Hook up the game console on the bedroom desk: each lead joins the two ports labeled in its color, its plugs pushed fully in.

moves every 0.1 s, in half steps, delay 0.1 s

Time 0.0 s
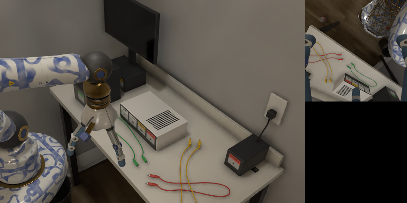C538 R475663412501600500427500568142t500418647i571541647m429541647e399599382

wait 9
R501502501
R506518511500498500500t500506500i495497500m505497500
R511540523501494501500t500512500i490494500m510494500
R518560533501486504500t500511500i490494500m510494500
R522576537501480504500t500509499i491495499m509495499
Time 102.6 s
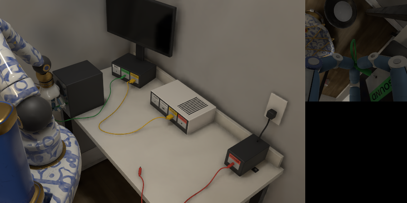C538 R401742545506599509572489569008t500487633i511504633m489503633e371616497

R504498504
hold
hold
hold
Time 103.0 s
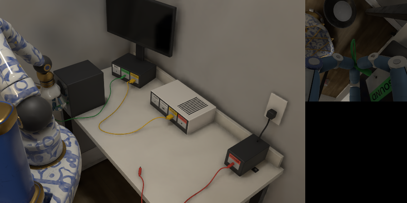C538 R401742546506599510572489569008t500487633i511505633m489503633e371616497

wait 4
Rt500505497i493497495m508498495
Rt500504497i494497496m507498496
hold
hold
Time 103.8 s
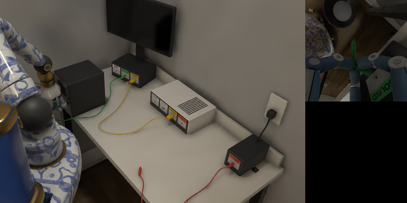C538 R401742546506599510572489568008t500488633i511505633m489504633e371616497

R499500499
R496498496
R493496496
R496494499
R500496503
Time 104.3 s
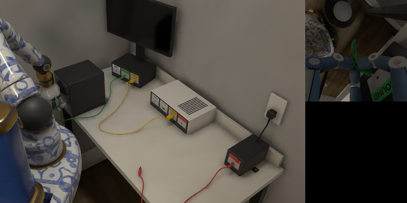C538 R400742545506599510572489568008t500488633i511505633m489504633e371616496

R504498504
R506500503
R504500504
R504500504
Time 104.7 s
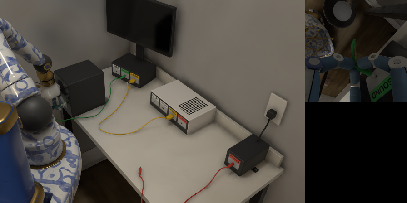C538 R401741546506599510572489568008t500488633i511505633m489504633e371616497

R506500506
hold
hold
R503500497506504492500
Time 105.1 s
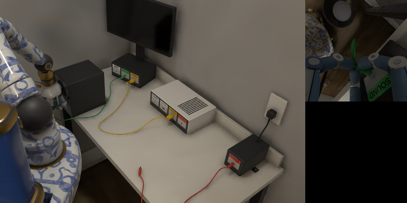C538 R402741547506599510572489569008t500488633i511505633m489504633e372616497

R503500497511506483500
R504500499514508480500
R508500503513508482500m507498496
R527500519t500504498e480520500
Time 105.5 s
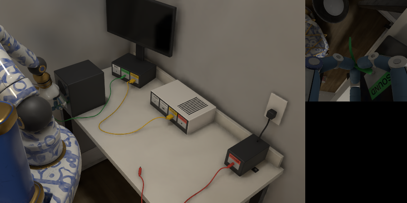C538 R403742547517597517573476564008t500488632i511504633m490504633e366617493

R542500534t500505498i492498495m507498495e508516528
R549500541501500499500t500506497i491498495m508498495e524510538
R546500539t500508496i490498494m509499494
R535500530
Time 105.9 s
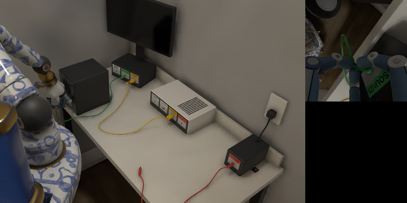C538 R410741553521596518573472563008t500486632i512503633m490502633e365620496

R530500524
R524500519t500507497
R518502516
hold
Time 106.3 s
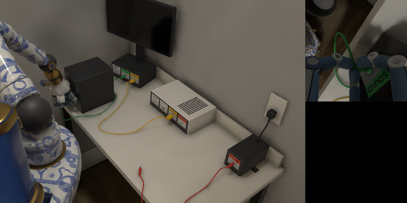C538 R414741556521596519573472563008t500487632i511503633m490503633e368621500

hold
hold
R501500501i491497494
hold
hold
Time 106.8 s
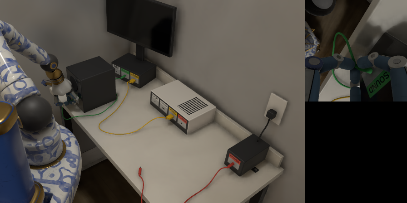C538 R415741557521596519573472563007t500489632i511504633m490504633e369622501

R497500497t500503499i493498496m507498496
R499498499
R524498521
R549500541
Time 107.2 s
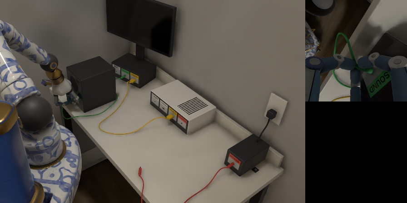C538 R415741557521596518573472563007t500489632i511505633m490504633e369622501

R544500536t500505498
R517500511t500505497i492498495m508498495
Rt500504498m507498495
hold
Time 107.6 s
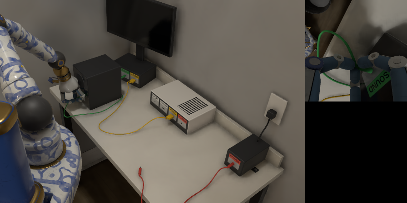C538 R422741562521596518573472563006t500490632i511505633m490504633e373623506

R500500500i493498496m506499497
Ri492498496m506499497
Rt500504498i491497495m508498496
R499500499t500503499i493498496m506499497
R496500496i492498495
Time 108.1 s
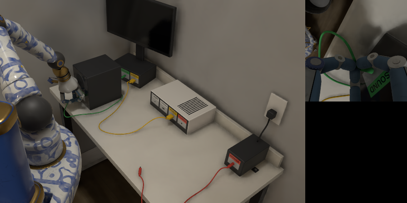C538 R421741562521596519573472563003t500491631i510503632m492502632e373623505

R493500493t500502499i494498496m505499497
R487500490i495499497m504499498
R479500481t500499501i497499499m502500500
R469500474m502499499
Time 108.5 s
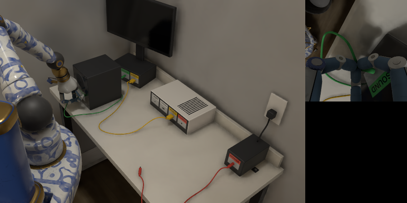C538 R420741561521596519573472562003t500492631i510506633m492504632e372623504

R461500466i499496499m499501501
R455500460t500499501i499491497m499501500
R466500471i499487496
R489500489i499495498
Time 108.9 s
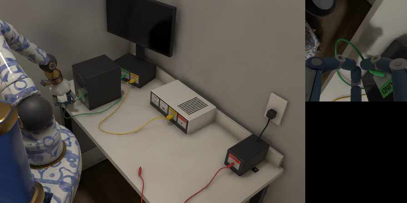C538 R413741555521596519573472563004t500491632i509508634m492504633e368620499

Ri499500500
Ri500502500
hold
R497502497i500501500
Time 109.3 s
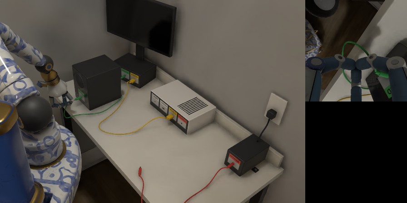C538 R411741554521596519573472563003t500490633i508504633m492505632e368620498

R494506494
R530506524
R583504570
R567502557
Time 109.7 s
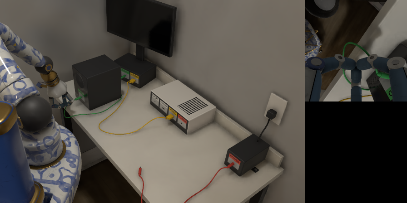C538 R413742555521596519573472563003t500490633i508505632m492505632e369621500

R507498501
R478496480
Rm501501500
R497500497i499503501
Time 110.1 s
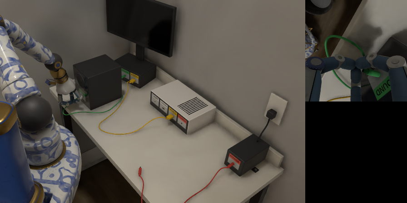C538 R419742559521596519573472563004t500490633i509503632m492505633e372622504

Ri499503501
hold
hold
R496490496t500496500i502504500m497502500
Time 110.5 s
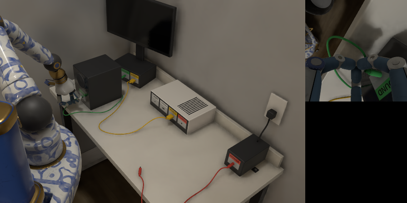C538 R418742559521596519573472563004t500490633i509506633m492505633e372622504

R492478491t500491500i508507499m492504500
R489458489t500491500i509505499m492504500
R492442486500498500500i507502500m494503500e485470456
R509434466494484503500i503499500
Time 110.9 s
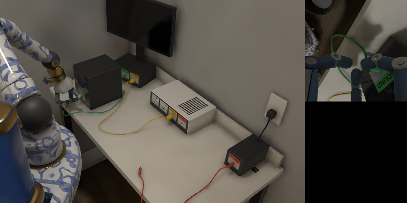C538 R417737558521596519573472563018t500483633i514511633m486508633e371619500

R533432445489470506500
R563428441486456511500
R584428443484446513500
R601438446486444514500
